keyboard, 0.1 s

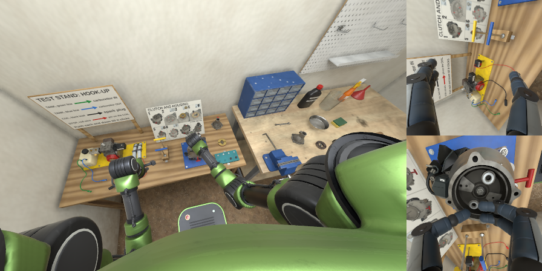R -81 875 457, -10 99 5, 11 7 -99, 13, tips 0 -15 129, 12 15 130, -12 16 131. L -328 687 286, -21 64 74, 18 76 -62, 126, tips 0 75 145, 12 -74 147, -12 -74 147. Base. Head -12 58. Camera 1834, 0 85 53, 100 0 0

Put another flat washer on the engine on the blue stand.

R> r5 z3
